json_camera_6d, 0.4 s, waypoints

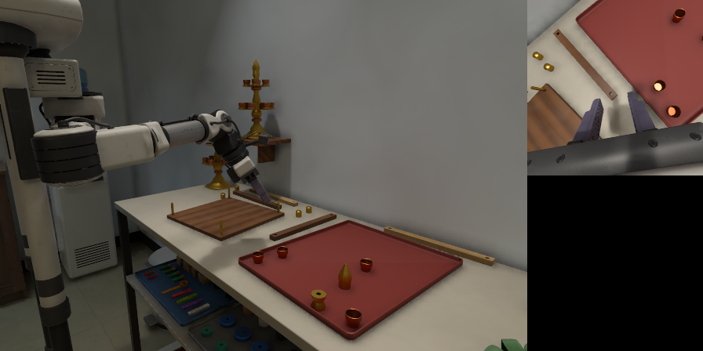R 2 55 884, 54 80 28, 17 22 -96, 38. Base. Camera 387, -1 -97 -22
{"arm": {"position": [0.002, 0.055, 0.884], "rotation": [0.828, -0.561, 0.017, 0.169, 0.220, -0.961], "gripper": 0.038}, "base": [0.000, 0.000, 0.000]}

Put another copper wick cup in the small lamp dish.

{"arm": {"position": [0.042, 0.144, 0.809], "rotation": [0.856, -0.515, -0.034, 0.092, 0.217, -0.972], "gripper": 0.041}, "base": [0.000, 0.000, 0.000]}
